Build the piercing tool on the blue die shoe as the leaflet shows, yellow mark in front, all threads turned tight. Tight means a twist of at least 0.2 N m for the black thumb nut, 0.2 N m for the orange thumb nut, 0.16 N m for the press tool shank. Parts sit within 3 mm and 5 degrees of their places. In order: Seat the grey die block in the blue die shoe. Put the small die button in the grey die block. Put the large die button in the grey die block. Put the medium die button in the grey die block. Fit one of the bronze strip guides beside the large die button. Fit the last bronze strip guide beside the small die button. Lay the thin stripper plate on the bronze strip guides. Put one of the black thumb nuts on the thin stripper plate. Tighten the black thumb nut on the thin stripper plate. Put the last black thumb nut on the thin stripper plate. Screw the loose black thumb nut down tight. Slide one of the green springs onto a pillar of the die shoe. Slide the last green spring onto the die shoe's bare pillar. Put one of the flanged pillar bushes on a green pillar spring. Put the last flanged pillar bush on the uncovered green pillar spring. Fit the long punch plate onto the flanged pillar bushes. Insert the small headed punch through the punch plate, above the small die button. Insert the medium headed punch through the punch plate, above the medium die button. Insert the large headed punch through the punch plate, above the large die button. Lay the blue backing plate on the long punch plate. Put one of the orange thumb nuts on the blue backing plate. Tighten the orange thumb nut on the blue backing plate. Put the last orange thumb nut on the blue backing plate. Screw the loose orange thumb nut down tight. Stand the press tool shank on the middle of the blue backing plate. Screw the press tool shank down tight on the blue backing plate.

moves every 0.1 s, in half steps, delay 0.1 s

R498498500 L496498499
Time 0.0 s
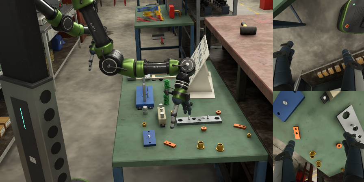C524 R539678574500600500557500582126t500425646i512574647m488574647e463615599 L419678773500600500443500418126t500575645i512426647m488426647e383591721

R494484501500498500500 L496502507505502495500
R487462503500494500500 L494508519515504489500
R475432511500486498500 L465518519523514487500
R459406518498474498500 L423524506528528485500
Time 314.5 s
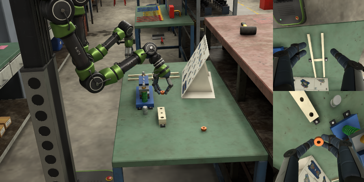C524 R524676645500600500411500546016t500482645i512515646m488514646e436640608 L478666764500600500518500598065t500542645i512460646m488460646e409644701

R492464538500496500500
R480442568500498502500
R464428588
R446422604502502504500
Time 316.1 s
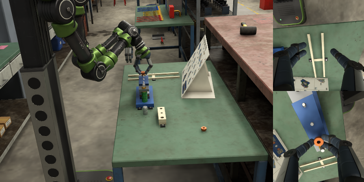C524 R498664691496600501404496526016t500482645i512515646m488514646e437634628 L478666763500600500518500598065t500542645i512460646m488460646e409644701

hold
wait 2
R500502498500500502500
R502506500
R502510502502500502500
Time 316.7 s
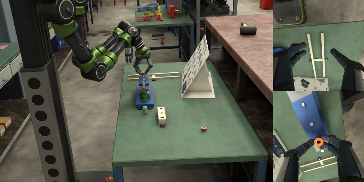C524 R498664691495600501404495526016t500482645i512515646m488514646e437634628 L478666764500600500518500598065t500542645i512460646m488460646e409644701

R500510500
R498510498
R498510498
hold
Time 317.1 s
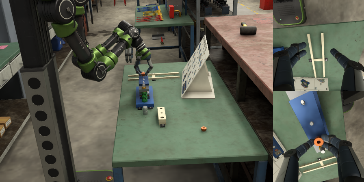C524 R499666692495600501404494526016t500482645i512515646m488514646e437634628 L478666764500600500518500598065t500542645i512460646m488460646e409644701

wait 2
Rt500506499i500496499m500496499
Rt500501500i500500501m500500501
Rt500499500i500502500m500502500
Rt500497500i500503500m500503500
Rt500496499i500504499m500504499
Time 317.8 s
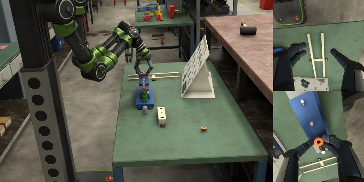C524 R499667692495600502404495526019t500480645i512517646m488516646e437634628 L478666764500600500518500598065t500542645i512460646m488460646e409644701

Rt500492500i500508500m500510500
Rt500487500i500514500m500515500
Rt500490501
Rm500508500
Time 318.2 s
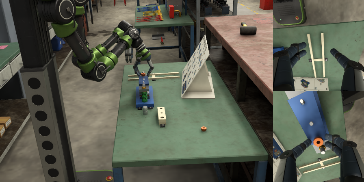C524 R499667692495600502404494526041t500470645i512527646m488527646e437634628 L478666764500600500518500598065t500542645i512460646m488460646e409644701

Rt500498500
hold
hold
R488496500498500498500
R472492504498500490500
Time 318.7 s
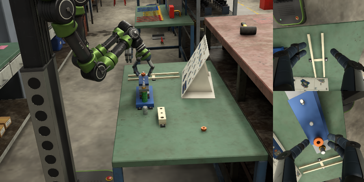C524 R499667692495600501404494526049t500466645i512532646m488532646e437634628 L478666764500600500518500598065t500542645i512460646m488460646e409644701

R458490498498500488500
R452492484
R450496476
R446500486
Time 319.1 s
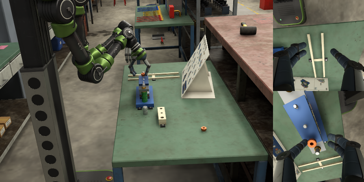C524 R494666692500600500404500526053t500463646i512532646m488532646e433636626 L478666764500600500518500598065t500542645i512460646m488460646e409644701

R450500508t500507499
R460500532
R482498548500498500500t500508499
R510498554t500504500
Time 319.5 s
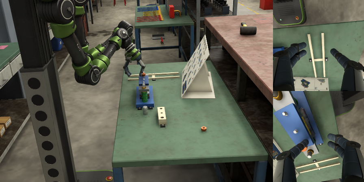C524 R485666692500600500404500527049t500466645i512532646m488532646e429637624 L478666763500600500518500598065t500542645i512460646m488460646e409644701

R534498540t500500501
R546500514t500498501
R544500486
R532498462t500497500
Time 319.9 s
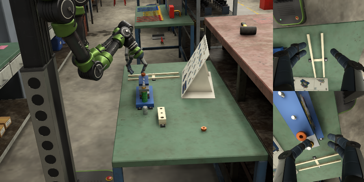C524 R491666699500600500403500526047t500469645i512532646m488532646e433634630 L478667764500600499518501598065t500542645i512460646m488460646e409644701

R510500448t500496500
R486500444t500496500
R462500454
R446500476t500504500
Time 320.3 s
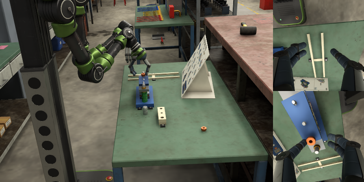C524 R493666692500600500403500525056t500460646i512532646m488532646e433636626 L478666764500600500518500598065t500542645i512460646m488460646e409644701

R446500504t500507499
R458500532t500510499
R482500548t500511499
R508498556t500509499
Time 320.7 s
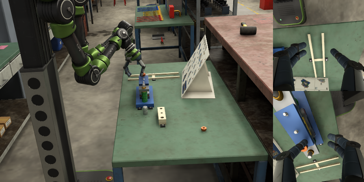C524 R485666691500600500404500527051t500464645i512532646m488532646e429637624 L478666763500600500518500598065t500542645i512460646m488460646e409644701

R532498544t500504500
R544500518t500500501
R542500488t500497501
R532498462t500496500
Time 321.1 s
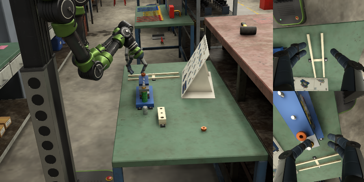C524 R491666699500600500403500526045t500470645i512532646m488532646e433634630 L478667764500600499518501598065t500542645i512460646m488460646e409644701

R510498448t500495500
R486498444t500495500
R460500452
R446500476t500504500
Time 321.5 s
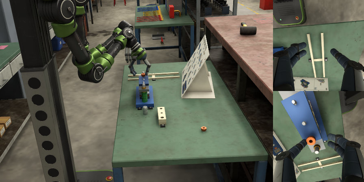C524 R493666692500600500403500525056t500460646i512532646m488532646e433636626 L478666764500600500518500598065t500542645i512460646m488460646e409644701

R446500504t500507500
R458500534t500509499
R480500550t500510499
R508500556t500509499
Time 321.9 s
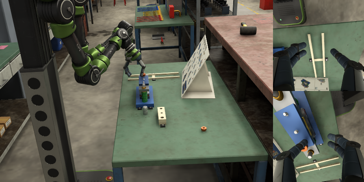C524 R486666691501600500404501527054t500462646i512532646m488532646e429637624 L478666763500600500518500598065t500542645i512460646m488460646e409644701

R532500544
R546500516t500501500
R542498488t500497500
R530496462t500496501
